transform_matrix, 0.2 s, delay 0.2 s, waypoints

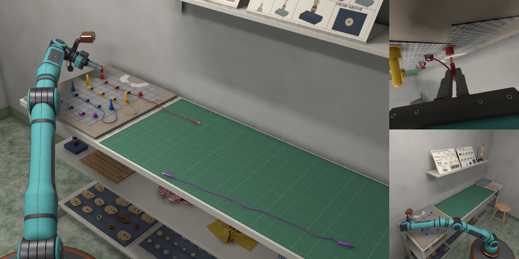R 735 785 80, 71 -56 -42, 62 79 0, 9. Base. Camera -240 -1155 1054, 54 65 -53, 78 -62 4
matrix: -0.333 0.616 0.714 0.735 0.260 0.788 -0.559 0.785 -0.906 -0.001 -0.423 0.080; gripper: 0.009
base: 0.000 0.000 0.000

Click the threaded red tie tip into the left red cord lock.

matrix: -0.343 0.615 0.710 0.735 0.265 0.789 -0.555 0.785 -0.901 -0.002 -0.434 0.056; gripper: 0.000
